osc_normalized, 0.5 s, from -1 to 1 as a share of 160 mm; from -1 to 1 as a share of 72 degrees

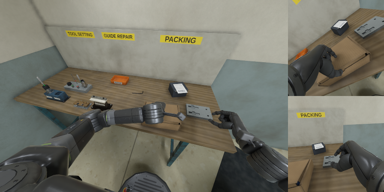R 433 -249 151, 57 51 -64, 82 -42 39, 13, tips 15 27 124, 15 66 126, 6 43 74, -10 40 66, -21 39 60. L 425 2 91, 11 -11 -99, -99 1 -12, 33, tips 15 -13 124, 15 -77 125, 6 -44 66, -10 -42 59, -22 -41 53. Base. Head 14 42. Camera 83 18 562, 70 18 -69, 24 -97 -1

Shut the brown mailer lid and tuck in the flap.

[0.002, -0.001, -0.001, 0.000, 0.000, 0.000, 0.73, 0.000, 0.000, 0.000, 0.000, 0.000, 0.000, 0.000, 0.000, 0.000, 0.000, 0.000, 0.000, 0.000, 0.000, 0.000, -0.013, 0.000, -0.061, 0.002, 0.122, 0.000, 0.39, -0.005, 0.039, 0.004, -0.009, -0.073, 0.007, 0.000, 0.003, 0.055, 0.001, 0.014, 0.050, 0.004, 0.011, 0.035, 0.000, 0.000, 0.000, 0.000, 0.000]
